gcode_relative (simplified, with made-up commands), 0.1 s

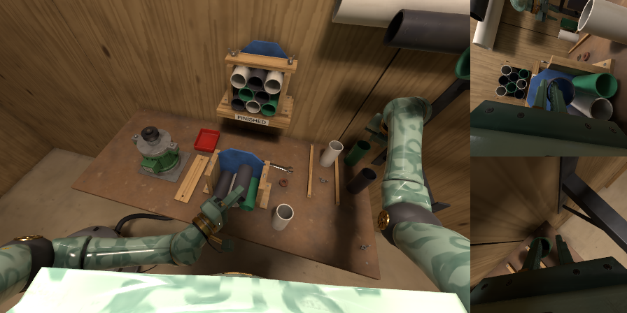R 580 -474 150, 33 -32 -89, -69 -72 0, 28. L 363 5 147, 77 -64 -1, -1 0 -100, 8. Base. Head 3 54. Camera 115 4 663, 59 3 -81, 5 -100 0

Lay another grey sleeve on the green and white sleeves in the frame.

T2 G91 G1 X0.9 Y-0.6 Z-2.6 A0.0 B0.0 C0.0 S0.3
